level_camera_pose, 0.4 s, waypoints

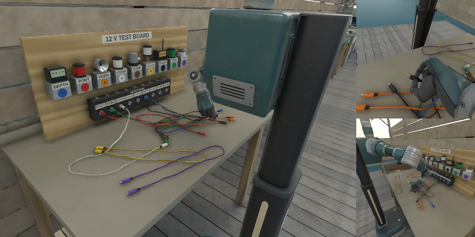R 203 505 1001, 43 90 7, 2 7 -100, 0, tips 18 36 106, 19 57 108, 7 46 61, -10 44 55, -22 43 50. Base. Camera 557, 2 46 89, 100 -5 0
R551626500543590507502507400000t500500500i500500500m500500500r500500500l500500500 B500500500

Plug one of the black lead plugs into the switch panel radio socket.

R540624506534589530542515410000t502514492i503485491m500500501r500500501l500499501
